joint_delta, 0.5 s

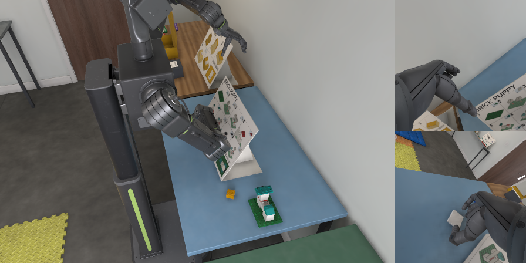R joints 36 -4 -93 79 63 -55 -47, 207 198 11, 0 0 -100, -58 81 0, 27, tips 14 12 90, 13 66 91, 6 37 62, -9 34 55, -18 33 49. L joints 145 57 -126 134 83 -68 75, 435 189 431, 0 0 -100, -100 0 0, 81, tips 13 10 103, 18 -89 104, 3 -90 105, -11 -90 102, -24 -88 86. Torso joints 816. Base. Camera 41 -920 1020, 14 74 -66, 97 -23 -6

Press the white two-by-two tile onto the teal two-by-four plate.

R490494497467507516472494t500504500i501495500m500500500r500500500l500500500 B500500500
